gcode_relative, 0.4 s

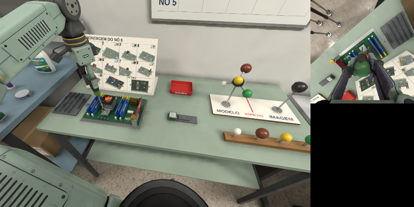R 622 320 212, 0 0 -100, 62 79 0, 32. Base. Head 9 46. Camera 236 12 530, 69 10 -72, 15 -99 0

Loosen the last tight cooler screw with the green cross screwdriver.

G91 G1 X3.2 Y-0.6 Z43.6 A-0.1 B-0.2 C-39.0 S23.1
